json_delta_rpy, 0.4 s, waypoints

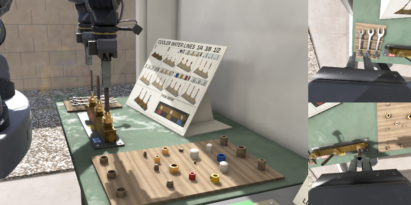R 381 35 953, 0 0 -100, -9 -100 0, 15. L 409 492 950, 0 0 -100, 0 -100 0, 24. Base. Camera 195 -843 1131, 34 91 -26, 94 -35 1

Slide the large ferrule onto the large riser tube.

{"right": {"position": {"x": -0.2, "y": -0.5, "z": -52.8}, "grip": 0.09}, "left": {"position": {"x": 0.3, "y": 0.1, "z": -0.2}}, "base": {"forward": 0.0, "left": -0.1, "turn_left": 0.0}}
